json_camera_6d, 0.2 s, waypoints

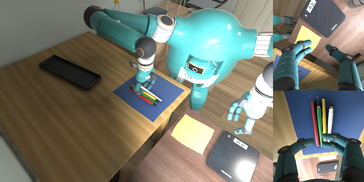R 35 -3 780, 1 63 78, 66 -59 47, 18, tips 0 -18 129, 12 17 131, -12 17 130. L 349 115 610, -6 68 74, -11 73 -68, 37, tips 0 28 146, 12 -26 147, -12 -26 147. Base. Camera 622, 6 -68 -73
{"right": {"position": [0.035, -0.003, 0.780], "rotation": [-0.748, -0.511, 0.423, 0.663, -0.586, 0.466], "gripper": 0.018, "thumb": [0.000, -0.018, 0.129], "index": [0.012, 0.017, 0.131], "middle": [-0.012, 0.017, 0.130]}, "left": {"position": [0.349, 0.115, 0.610], "rotation": [0.992, 0.123, -0.035, -0.115, 0.727, -0.677], "gripper": 0.037, "thumb": [0.000, 0.028, 0.146], "index": [0.012, -0.026, 0.147], "middle": [-0.012, -0.026, 0.147]}, "base": [0.000, 0.000, 0.000]}

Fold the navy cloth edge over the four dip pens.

{"right": {"position": [0.036, -0.006, 0.775], "rotation": [-0.749, -0.509, 0.424, 0.661, -0.534, 0.527], "gripper": 0.019, "thumb": [0.000, -0.018, 0.129], "index": [0.012, 0.017, 0.131], "middle": [-0.012, 0.017, 0.130]}, "left": {"position": [0.349, 0.115, 0.610], "rotation": [0.992, 0.123, -0.035, -0.115, 0.727, -0.677], "gripper": 0.037, "thumb": [0.000, 0.027, 0.145], "index": [0.012, -0.026, 0.147], "middle": [-0.012, -0.026, 0.147]}, "base": [0.000, 0.000, 0.000]}
